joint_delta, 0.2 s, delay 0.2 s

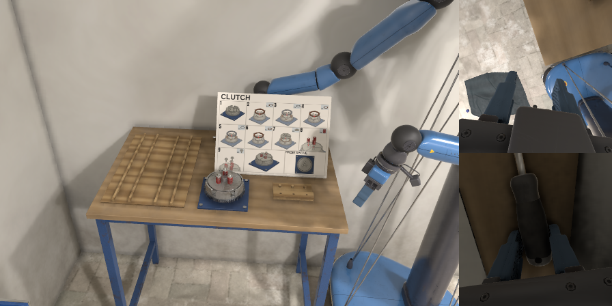R joints 8 36 36 -6 -70 164, 610 -314 15, 2 -10 -99, 18 -98 11, 37. L joints 0 -37 138 0 -80 -29, 286 215 144, 34 0 -94, -45 -88 -17, 50. Torso joints 830. Base. Camera 579 1184 920, 9 -83 -56, -99 -11 1

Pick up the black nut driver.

R500495515500489499463 B500500500
